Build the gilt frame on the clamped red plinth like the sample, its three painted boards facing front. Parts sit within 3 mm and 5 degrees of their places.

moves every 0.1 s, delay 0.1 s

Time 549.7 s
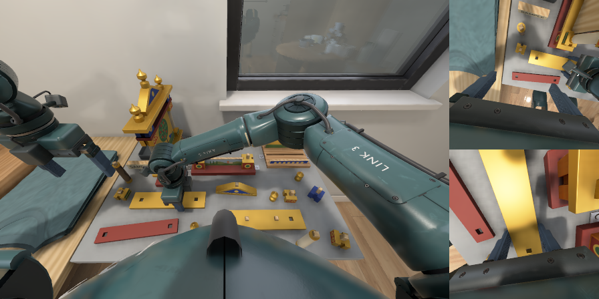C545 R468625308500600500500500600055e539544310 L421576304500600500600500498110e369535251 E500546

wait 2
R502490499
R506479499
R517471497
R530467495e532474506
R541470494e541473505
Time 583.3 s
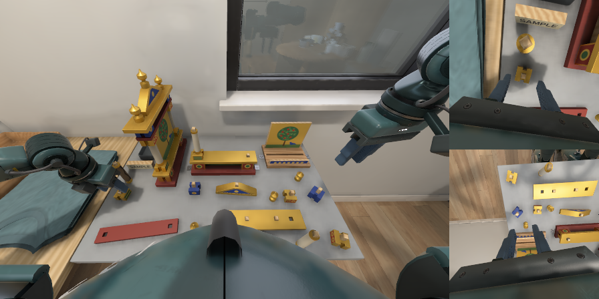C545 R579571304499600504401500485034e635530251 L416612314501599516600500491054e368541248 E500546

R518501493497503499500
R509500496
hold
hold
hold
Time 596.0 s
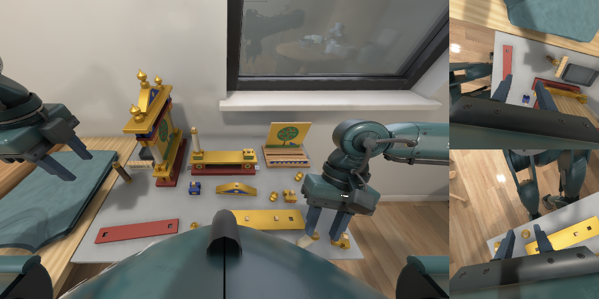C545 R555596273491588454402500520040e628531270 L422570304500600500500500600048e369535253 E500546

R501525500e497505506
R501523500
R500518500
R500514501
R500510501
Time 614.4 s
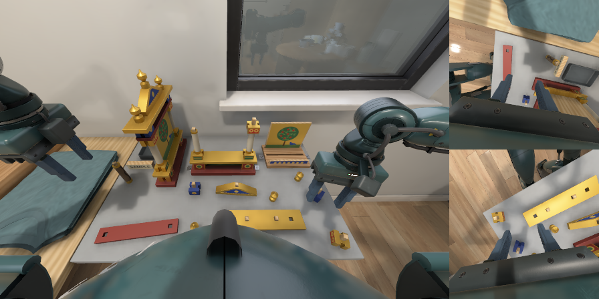C545 R567596288495598481404500527054e633533258 L422570303500600500500500600048e369535253 E500546

R535531477496505501500
R531527481497504501500
R526523484498503500500
R519517489498502500500
R513511493498502500500
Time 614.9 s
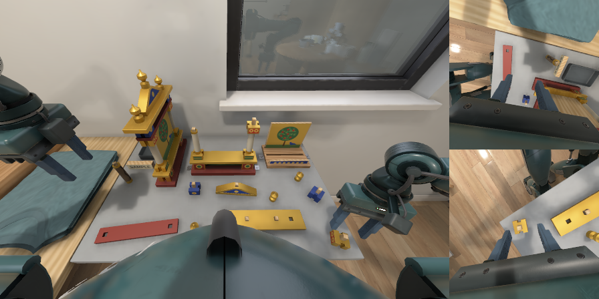C545 R583609278491597476406500533054e637543236 L422570303500600500500500600048e369535253 E500546

R507506497
hold
hold
hold
hold
R499510500
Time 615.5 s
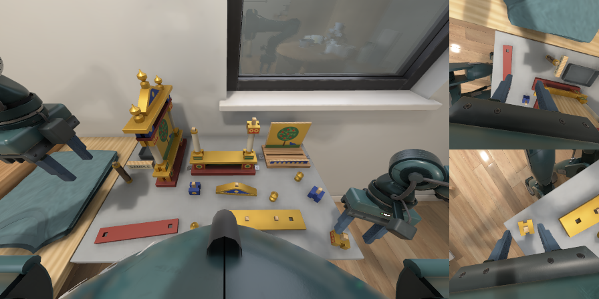C545 R584611277491596475406500534054e637544234 L422570303500600500500500600048e369535253 E500546

R499520500
R500524500
R499523500501500500500
R499520499
R500514500
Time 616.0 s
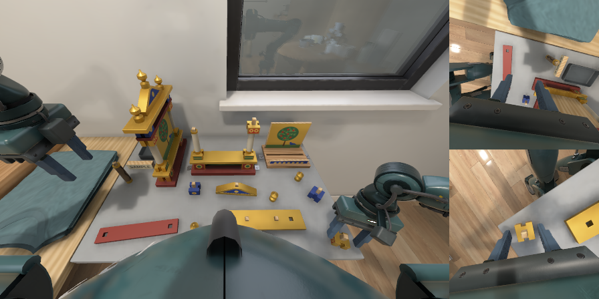C545 R584622277491597475406500534054e637543239 L422570303500600500500500600048e369535253 E500546

hold
R500502500
R500500500
R500500500500500500471
hold
hold
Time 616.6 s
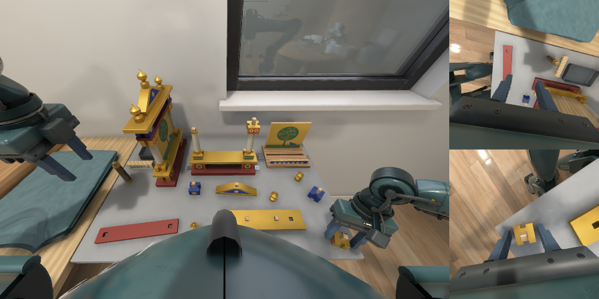C545 R584624277491597476406500534046e637543240 L422570303500600500500500600048e369535253 E500546

hold
hold
hold
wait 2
R497491502500502500500
R492481505500504500500
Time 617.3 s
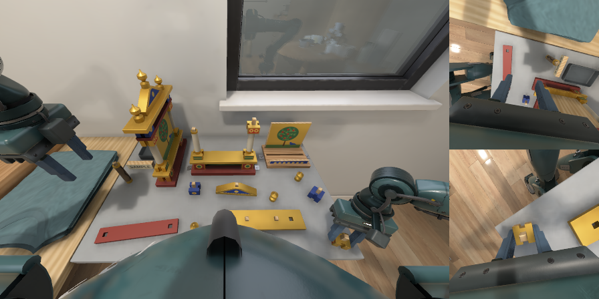C545 R584624277491597476406500535035e637543239 L422570303500600500500500600048e369535253 E500546

R482475511500508500500
R471473519500511500500
R463473523500513500500
R459473526500514501500
R458474527500515501500
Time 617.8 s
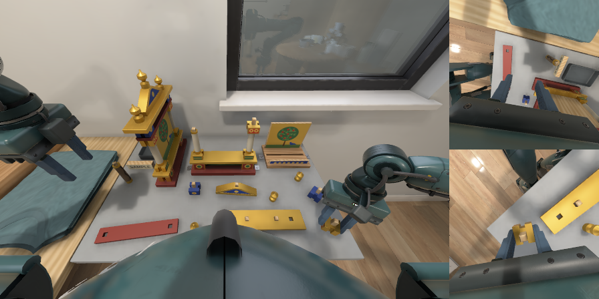C545 R570610286487597478414500551035e634538256 L422570303500600500500500600048e369535253 E500546

R457476528500515501500
R457476528500515501500
R457476528500515500500
R457476528500514500500
R457476528500514501500
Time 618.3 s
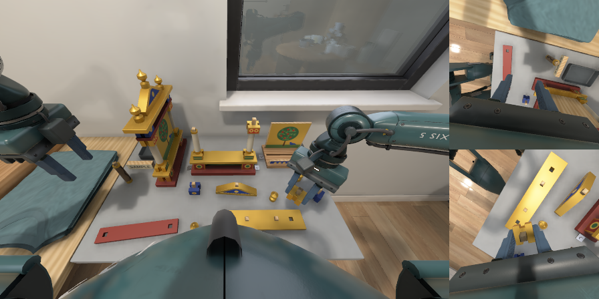C545 R547597301482597482432501573035e622530280 L422570303500600500500500600048e369535253 E500546

R458477528501515501500e468482531
R458477527501515500500
R458476527500515500500
R458476528500514501500
R457476528500514501500
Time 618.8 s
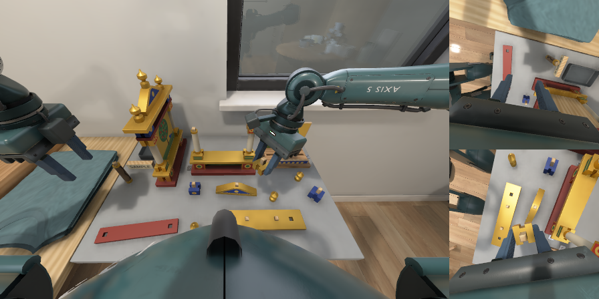C545 R524584316478597488454501589035e604521296 L422570303500600500500500600048e369535253 E500546

R458476528501514500500e460483518
R459477527501514500500e461483514
R458477528501515501500e458486513
R457478528500515501500e457489511
R459481527500514500500
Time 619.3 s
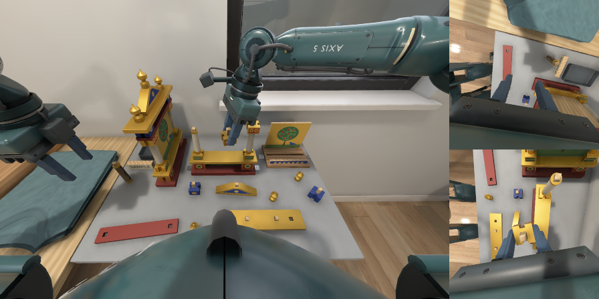C545 R501571332475597495480500598035e581513304 L422570303500600500500500600048e369535253 E500546

R464487524501512500500
R469494521501510501500
R479503515501507501500
R489509508500505500500
R496507503500503500500
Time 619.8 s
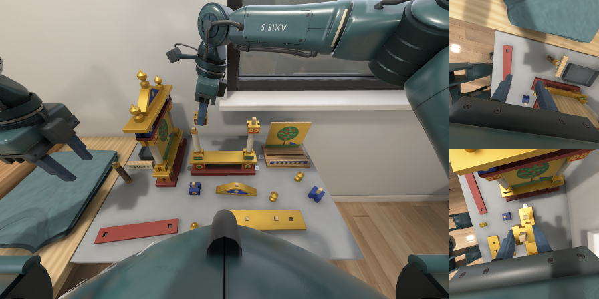C545 R485568343474597500498500600035e565513307 L422570303500600500500500600048e370535253 E500546

hold
hold
hold
hold
R499500500
R497501500
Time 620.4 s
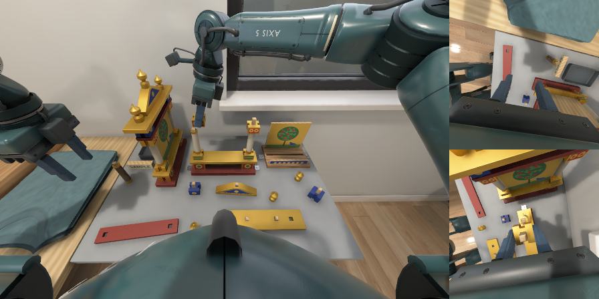C545 R484569343474597500500500600035e565513307 L422570303500600500500500600048e369535253 E500546

R495501500
R495501500
R495501500
R495501500
R495501500
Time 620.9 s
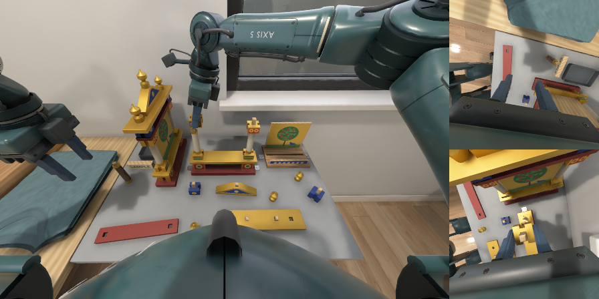C545 R481569343474597500500500600035e562514308 L422570303500600500500500600048e369535253 E500546

R495502500
R496502500
R496502500
R497503500
R498505500
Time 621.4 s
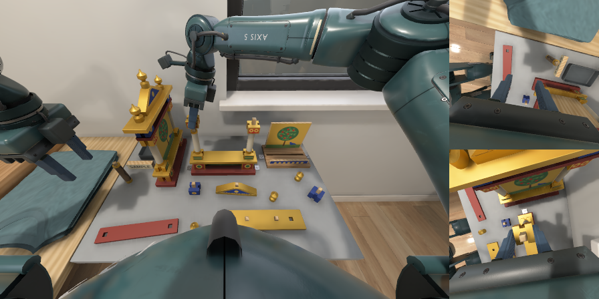C545 R479571343474597500500500600035e560515308 L422570303500600500500500600048e369535253 E500546

R500505500
R500505500
R500505500
R500505500
R500505500
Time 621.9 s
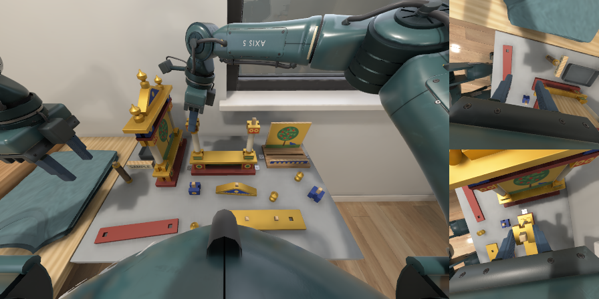C545 R479573343474597500500500600035e560516308 L422570303500600500500500600048e369535253 E500546

R500505500
R500505500
R500505500
R500504500
hold
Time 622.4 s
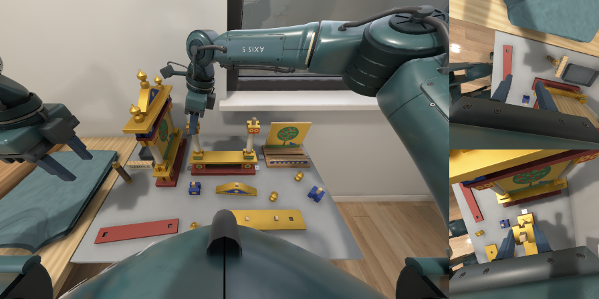C545 R479576343474597500500500600035e560517309 L422570303500600500500500600048e369535253 E500546

hold
R500501500500500499513
R500500500
R500500501500500500500
hold
R500500500
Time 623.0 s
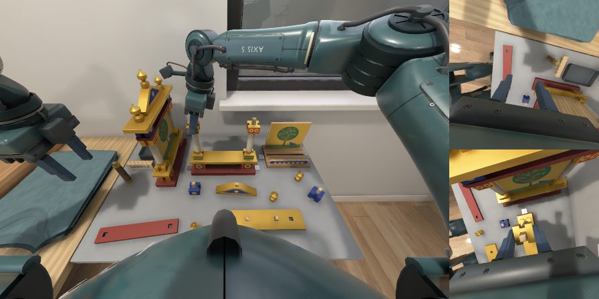C545 R479576343475597500500500600035e560517309 L422570303500600500500500600048e369535253 E500546

hold
hold
hold
R500490500
R500480500
